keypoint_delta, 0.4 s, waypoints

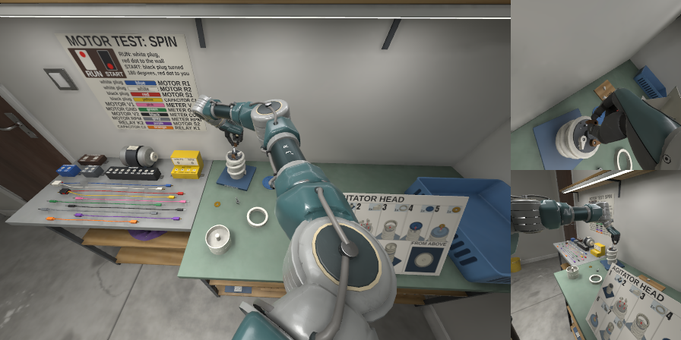R -94 482 656, 0 100 0, 95 0 32, 1, tips 15 34 124, 16 57 126, 6 45 66, -10 41 58, -21 41 53. Base. Head -55 45. Camera 691, 0 71 70, 100 0 0

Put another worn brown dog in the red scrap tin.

R559467470504500502495501500t501506499i501493497m500500500r500500500l500500500 B500500500
